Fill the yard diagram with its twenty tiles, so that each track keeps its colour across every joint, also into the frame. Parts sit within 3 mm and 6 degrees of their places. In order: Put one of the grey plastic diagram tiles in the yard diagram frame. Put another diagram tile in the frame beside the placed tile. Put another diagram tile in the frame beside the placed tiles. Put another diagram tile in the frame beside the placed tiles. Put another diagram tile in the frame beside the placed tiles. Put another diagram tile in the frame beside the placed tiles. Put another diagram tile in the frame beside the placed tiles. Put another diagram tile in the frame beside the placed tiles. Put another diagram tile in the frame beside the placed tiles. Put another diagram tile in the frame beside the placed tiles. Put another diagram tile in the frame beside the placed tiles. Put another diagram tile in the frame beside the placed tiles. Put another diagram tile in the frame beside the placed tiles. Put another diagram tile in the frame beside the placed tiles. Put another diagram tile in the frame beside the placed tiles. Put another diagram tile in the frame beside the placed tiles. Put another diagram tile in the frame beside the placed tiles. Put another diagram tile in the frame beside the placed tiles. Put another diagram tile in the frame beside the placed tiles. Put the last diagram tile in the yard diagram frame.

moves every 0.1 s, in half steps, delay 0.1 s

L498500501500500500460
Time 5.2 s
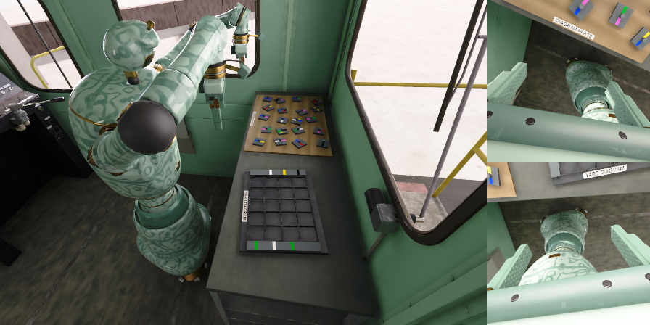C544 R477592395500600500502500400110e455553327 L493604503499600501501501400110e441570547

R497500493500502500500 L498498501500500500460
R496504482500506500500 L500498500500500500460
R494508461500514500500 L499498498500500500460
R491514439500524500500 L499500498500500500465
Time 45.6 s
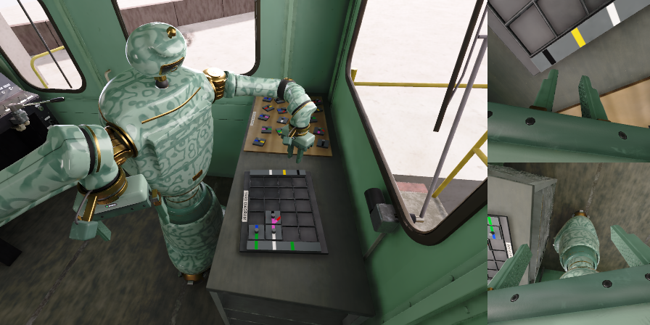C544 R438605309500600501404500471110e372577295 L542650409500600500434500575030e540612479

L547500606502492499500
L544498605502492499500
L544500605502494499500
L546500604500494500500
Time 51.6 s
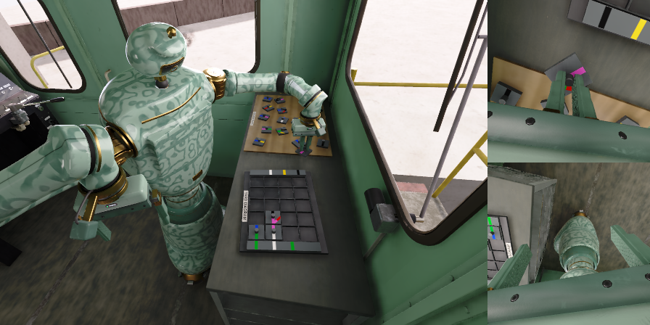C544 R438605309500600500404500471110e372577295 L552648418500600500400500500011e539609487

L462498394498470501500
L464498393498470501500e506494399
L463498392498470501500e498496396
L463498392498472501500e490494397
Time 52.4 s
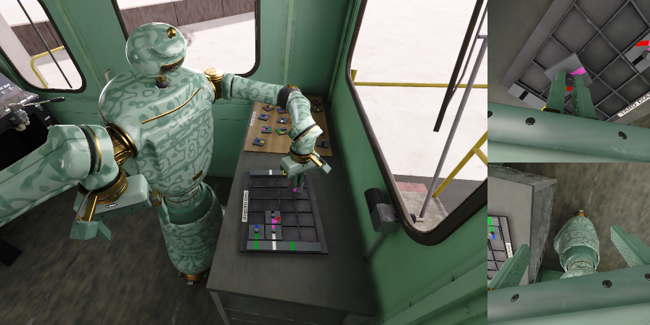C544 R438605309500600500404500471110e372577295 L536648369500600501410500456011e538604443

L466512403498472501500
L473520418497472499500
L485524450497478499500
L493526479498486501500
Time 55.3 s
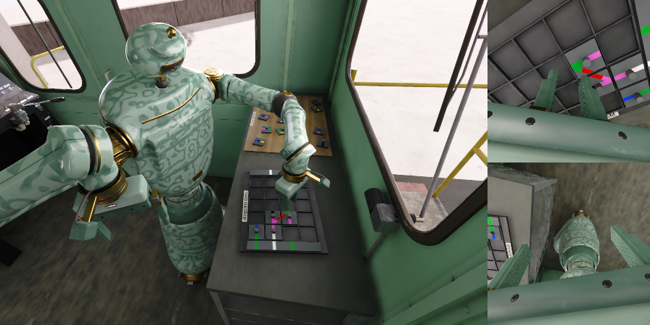C544 R438605309500600501404500471110e372577295 L529651356500600499429500429030e533602431

L508498608503460501500
L508500608501460502500e526492604
L509500610501460502500e518494606
L511500609503460501500e511490604
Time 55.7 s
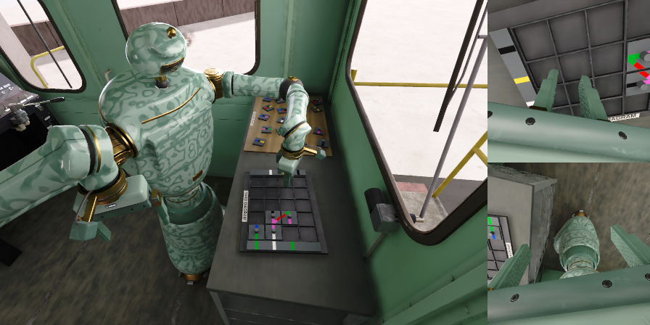C544 R438605309500600501404500471110e372577295 L531650378501600499452500412030e540600452

L510500607503458501500e504488608
L508500608501458502500e495490609
L509500610501460502500e487492609
L509500610503460501500
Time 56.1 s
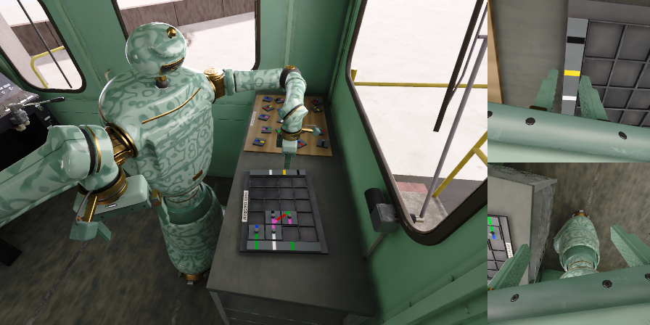C544 R438605309500600501404500471110e372577295 L534650403501600499484499401030e541598475

L510500607503460501500
L510500607501458502500
L509500610500458500500
L509500610502460499500
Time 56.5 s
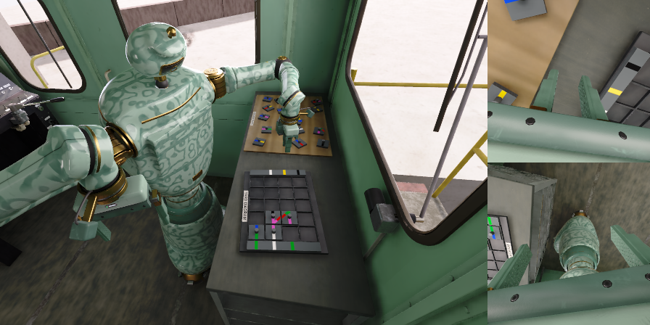C544 R438605309500600501404500471110e372577295 L536650426500600499513499401030e535597498

L510500607503460501500
L510500607503460501500
L511500609500460500500
L509500610500460500500
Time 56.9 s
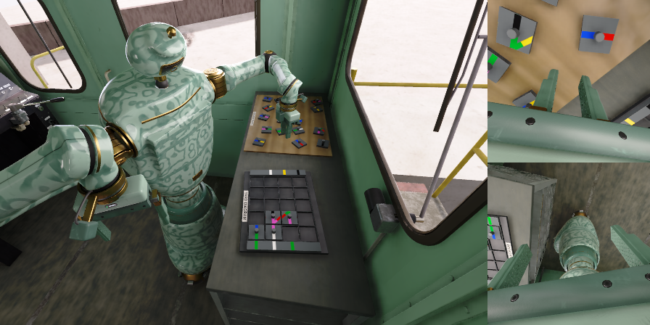C544 R438605309500600501404500471110e372577295 L538650448500600500542500409030e522597519

L509500610503458501500
L510500607503458501500
L509500605500460500500
L508506597500460500500e424504540
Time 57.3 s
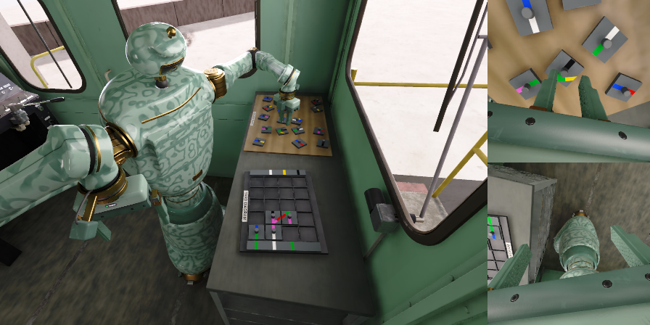C544 R438605309500600501404500471110e372577295 L539650468500600500564500423030e504597534

L507510585502462499500e441510526
L505516557503472501500
L503516531502482499500
L501510513
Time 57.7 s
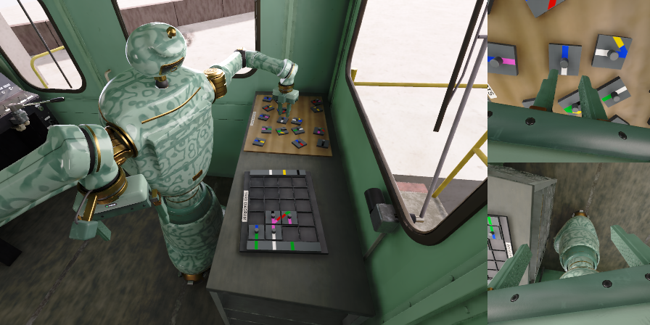C544 R438605309500600500404500471110e372577295 L541652488500600500584500446030e491599540

hold
hold
L497506503
L496514506
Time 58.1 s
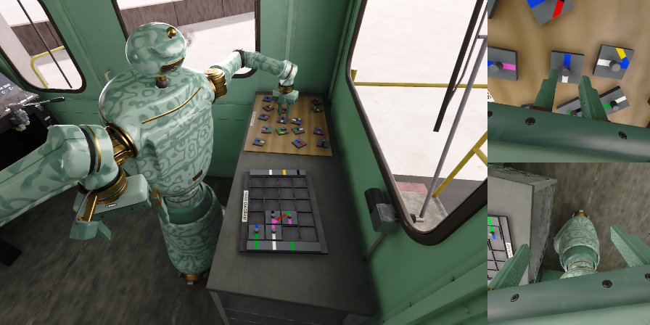C544 R438605309500600500404500471110e372577295 L541654490501600500586500448030e490599541

L495520504
L497520503
L499518503
L500514500
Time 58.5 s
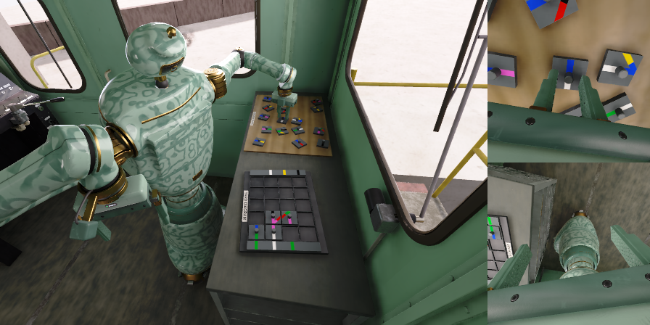C544 R438605309500600500404500471110e372577295 L541658491500600500586500448030e489599541

L500508500
hold
hold
L498500501500500500470
hold
